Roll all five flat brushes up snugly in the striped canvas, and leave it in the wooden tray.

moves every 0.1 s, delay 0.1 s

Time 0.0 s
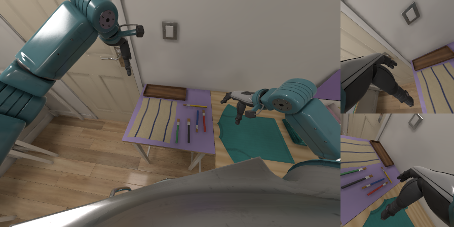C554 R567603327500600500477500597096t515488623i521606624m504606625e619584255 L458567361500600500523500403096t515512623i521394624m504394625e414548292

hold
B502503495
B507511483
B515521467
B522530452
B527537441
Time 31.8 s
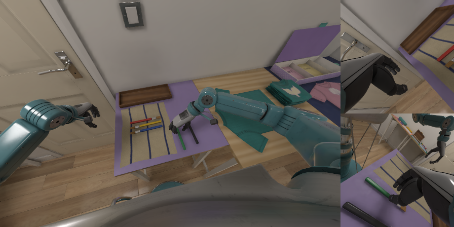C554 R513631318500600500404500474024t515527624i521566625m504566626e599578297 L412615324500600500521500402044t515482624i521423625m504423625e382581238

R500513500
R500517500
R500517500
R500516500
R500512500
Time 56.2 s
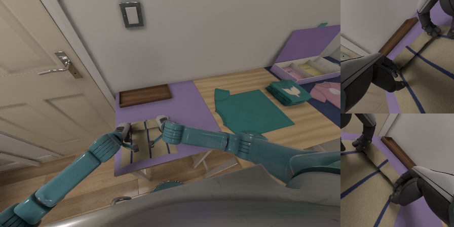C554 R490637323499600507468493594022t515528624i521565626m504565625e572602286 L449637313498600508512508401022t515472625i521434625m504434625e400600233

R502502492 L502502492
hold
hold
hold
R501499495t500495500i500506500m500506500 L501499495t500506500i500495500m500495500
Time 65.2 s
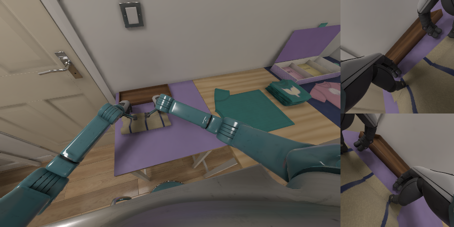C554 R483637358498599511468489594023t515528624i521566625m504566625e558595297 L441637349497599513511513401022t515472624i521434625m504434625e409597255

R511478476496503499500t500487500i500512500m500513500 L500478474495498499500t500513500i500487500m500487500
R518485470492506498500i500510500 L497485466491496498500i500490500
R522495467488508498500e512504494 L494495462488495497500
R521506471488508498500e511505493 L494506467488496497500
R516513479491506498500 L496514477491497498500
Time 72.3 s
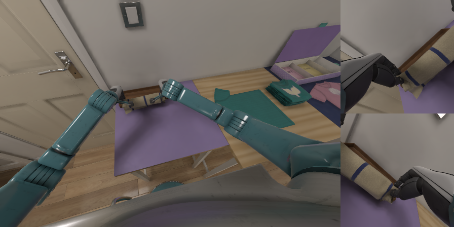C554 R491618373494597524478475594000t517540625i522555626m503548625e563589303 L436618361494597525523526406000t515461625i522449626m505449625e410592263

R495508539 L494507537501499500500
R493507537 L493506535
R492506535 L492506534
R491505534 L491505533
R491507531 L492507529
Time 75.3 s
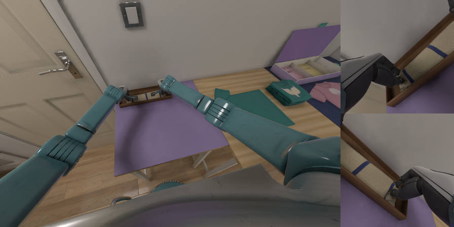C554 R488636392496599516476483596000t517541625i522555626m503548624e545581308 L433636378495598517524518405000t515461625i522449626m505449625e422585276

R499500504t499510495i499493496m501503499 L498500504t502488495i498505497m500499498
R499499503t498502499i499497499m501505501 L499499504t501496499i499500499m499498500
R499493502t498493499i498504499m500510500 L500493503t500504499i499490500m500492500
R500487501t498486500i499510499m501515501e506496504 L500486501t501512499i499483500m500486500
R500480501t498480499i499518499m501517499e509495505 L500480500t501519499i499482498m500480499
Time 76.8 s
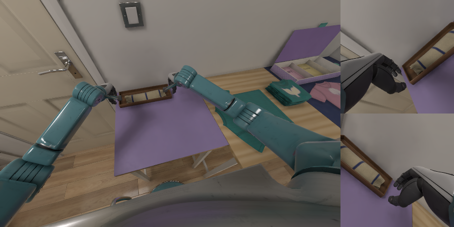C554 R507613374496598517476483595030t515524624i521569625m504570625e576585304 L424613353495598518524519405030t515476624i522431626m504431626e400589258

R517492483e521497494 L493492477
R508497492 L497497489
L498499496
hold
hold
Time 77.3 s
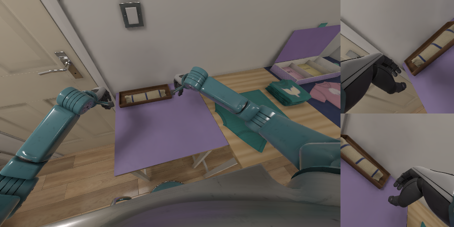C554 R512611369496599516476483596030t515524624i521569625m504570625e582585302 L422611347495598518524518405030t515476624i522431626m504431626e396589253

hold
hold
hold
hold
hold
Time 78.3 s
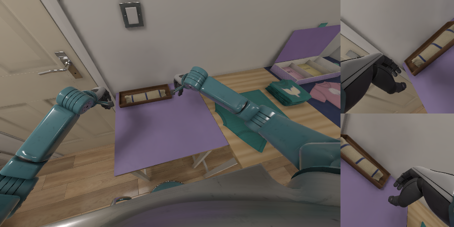C554 R512611369496599516476483596030t515524624i521569625m504570625e582585302 L422611347495598518524518405030t515476624i522431626m504431626e396589253

done
